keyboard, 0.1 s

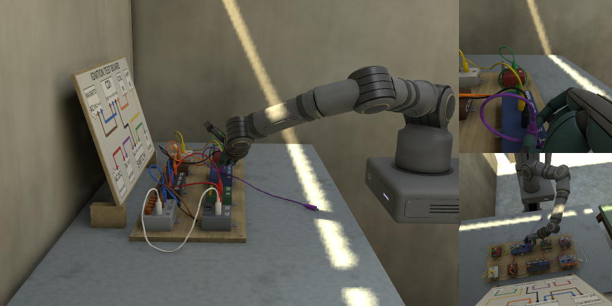R -17 400 1358, -52 77 38, 58 -1 81, 3, tips 16 27 91, 16 48 92, 6 37 53. Base. Camera 470, 0 26 97, 100 -1 0

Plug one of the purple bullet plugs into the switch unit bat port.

> f1 x3
